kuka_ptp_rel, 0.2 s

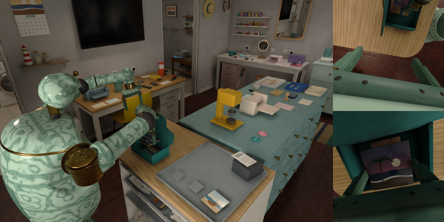R joints 104 -7 -115 60 125 -80 87, 548 55 104, 14 0 -99, 1 -100 0, 94. L joints 111 36 -97 65 144 -110 -26, 588 249 262, 1 -18 -98, -100 2 -1, 110. Torso joints 347. Base. Camera -107 -844 844, 60 67 -44, 73 -68 -3

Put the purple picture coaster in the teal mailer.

R: PTP_REL {A1 -0.14, A2 -0.56, A3 0.10, A4 -0.71, A5 0.15, A6 -0.27, A7 -0.01}
R: GRIP(88.4)
L: PTP_REL {A1 -0.02, A2 0.09, A3 0.02, A4 0.02, A5 -0.01, A6 0.01, A7 -0.07}
